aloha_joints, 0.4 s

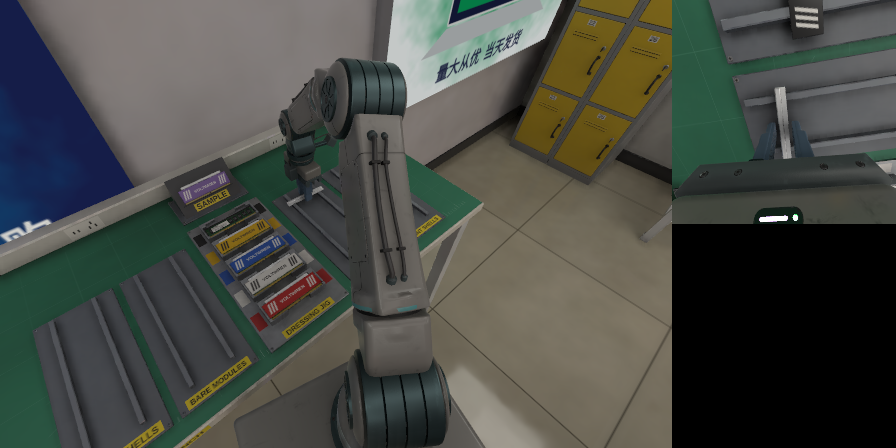R joints 21 47 17 85 -16 50 82, 637 -106 26, -1 -1 -100, -99 -17 1, 22. Torso joints 520. Base. Camera -7 115 673, 59 -29 -76, -44 -90 0
[0.368, 0.822, 0.290, 1.490, -0.286, 0.876, 1.424, 0.20, 0.520, 0.000, 0.000, 0.000]

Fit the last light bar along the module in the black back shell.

[0.367, 0.822, 0.290, 1.489, -0.286, 0.875, 1.424, 0.06, 0.520, 0.000, 0.000, 0.000]
